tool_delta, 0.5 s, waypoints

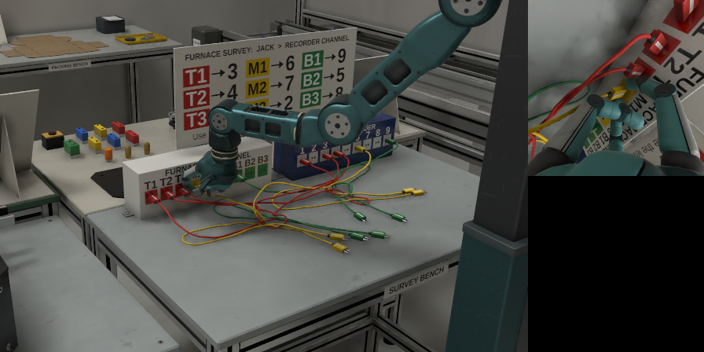R -134 675 1519, -41 72 57, -42 -70 58, 36, tips 0 29 106, 21 12 152, -22 13 152. Base. Camera 730, 1 39 92, 100 -3 0

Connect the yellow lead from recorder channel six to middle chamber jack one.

R500480481500499501505t500500499i505503499m500500500 B500500500
